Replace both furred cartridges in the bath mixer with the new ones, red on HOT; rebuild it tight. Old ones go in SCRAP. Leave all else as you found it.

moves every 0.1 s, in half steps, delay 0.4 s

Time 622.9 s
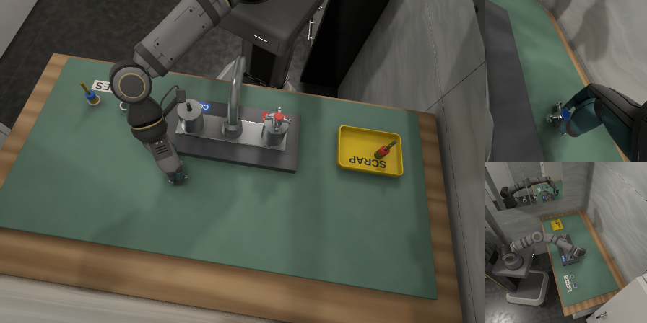C567 R473644303500600501540501408008t513524604i513553605m506538553e509577382

Rt500499500i500501500
Rt500499500i500501500
Rt500499500i500502500
R497496500t500498500i500502500
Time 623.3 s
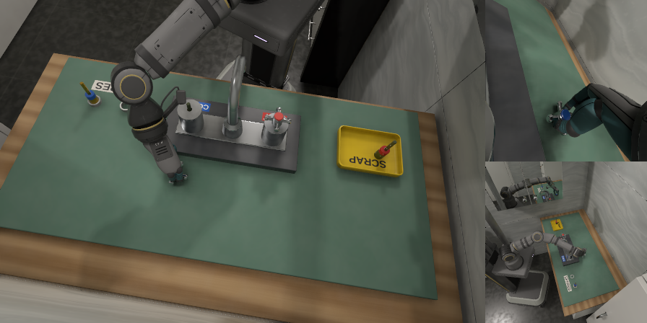C567 R473645303500600500540500408009t513524604i513553605m506538553e509577382

R499476502t500494500i500507500m500500502
R501450506t500489500i500511500m500499505
R505418525t500485500i500515500m500498506
R509398549500498500500t500483500i500517500m500499506
R518390579498496499500t500489500m500500505
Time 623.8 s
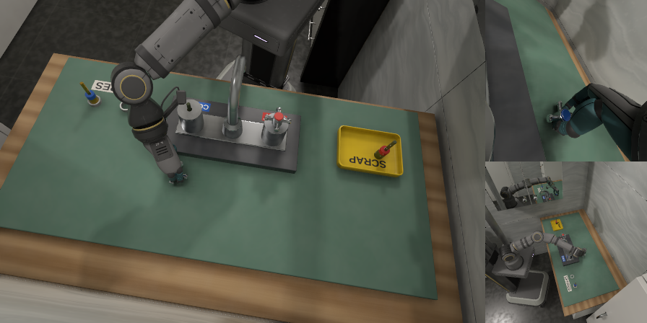C567 R473644303500600501540501408013t513521604i513556606m506538553e509577382

R522394603500494500500t500494500
R526408617501494498500
R526426620501494498500
R523448601
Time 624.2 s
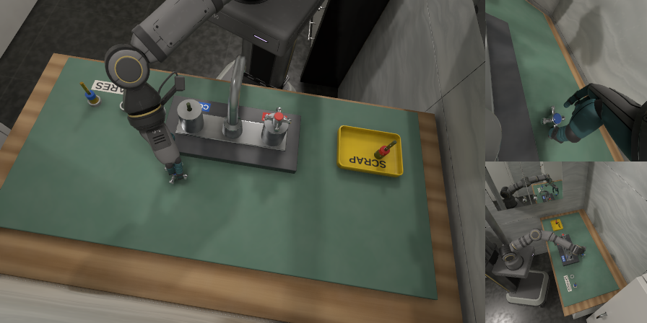C567 R474632307500600500540500408038t512505605i513574606m506536559e514566386

R518470579501496498500
R511486547
R504494524
hold
